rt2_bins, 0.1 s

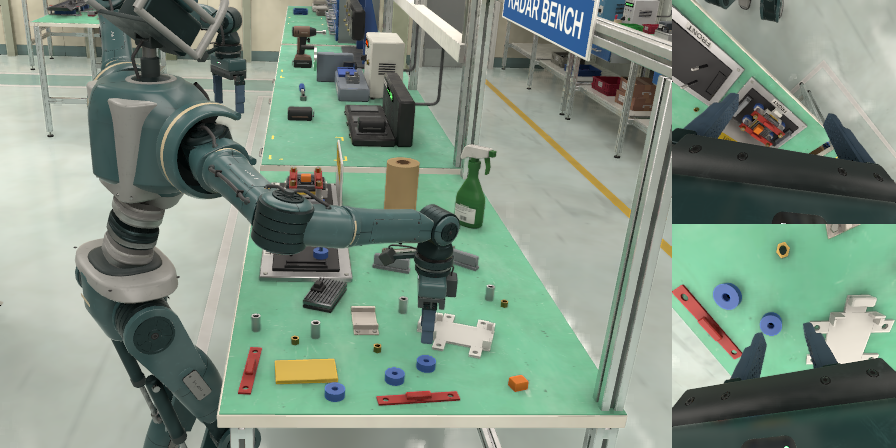R 316 -567 921, 0 1 -100, 64 77 1, 49. L 328 256 1162, 0 0 -100, 0 100 0, 110. Base. Camera -500 -1425 1619, 53 75 -39, 83 -56 3

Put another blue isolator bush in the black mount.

0 127 126 126 128 128 128 141 128 128 128 128 128 128 0 128 128 128
